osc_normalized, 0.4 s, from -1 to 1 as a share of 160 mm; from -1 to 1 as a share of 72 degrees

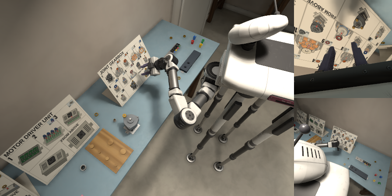R 683 38 1029, 78 7 -62, -42 80 -43, 40. Base. Camera 371 776 1968, 19 -49 -85, -94 -35 -1

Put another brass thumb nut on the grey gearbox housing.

[-0.032, -0.624, 0.000, -0.186, 0.018, -0.017, 0.28, 0.000, 0.000, 0.000]
